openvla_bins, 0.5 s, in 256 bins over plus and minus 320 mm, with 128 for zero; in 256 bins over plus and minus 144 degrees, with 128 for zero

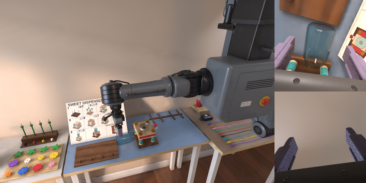R 607 -225 1260, -28 -67 69, -86 50 14, 94. L -129 267 1089, 3 89 45, -33 -41 85, 94. Base. Camera 845, -2 -90 -44

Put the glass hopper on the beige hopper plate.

128 128 128 128 128 128 255 134 130 131 128 129 129 254 128 128 128
